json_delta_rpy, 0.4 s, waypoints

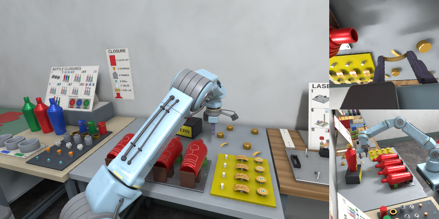R 649 -209 79, 0 1 -100, 100 8 0, 45. Base. Camera -189 -294 500, 88 33 -34, 32 -94 -8

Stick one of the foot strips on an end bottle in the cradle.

{"arm": {"position": {"x": -48.6, "y": -5.3, "z": 53.2}, "rotation": {"roll": 0.6, "pitch": -0.1, "yaw": -31.5}, "grip": 0.50}, "base": {"forward": 0.1, "left": 0.0, "turn_left": 0.0}}
